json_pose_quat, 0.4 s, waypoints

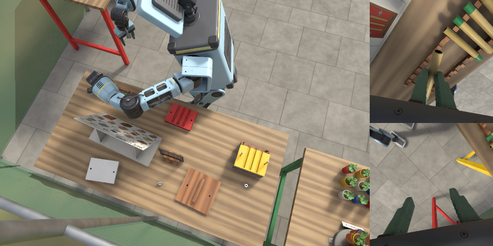R 445 -66 235, 0 0 -100, 71 70 0, 62. L 521 244 114, -20 -4 -98, 14 -99 1, 14. Base. Camera -8 904 1540, 5 -33 -94, -100 -7 -3
{"right": {"position": [0.445, -0.066, 0.235], "rotation": [0.001, -0.385, -0.923, 0.001], "gripper": 0.062}, "left": {"position": [0.521, 0.244, 0.114], "rotation": [0.015, 0.992, 0.071, -0.101], "gripper": 0.014}, "base": [0.000, 0.000, 0.000]}

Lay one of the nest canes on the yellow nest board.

{"left": {"position": [0.508, 0.270, 0.150], "rotation": [-0.029, 0.957, -0.268, -0.110], "gripper": 0.000}}
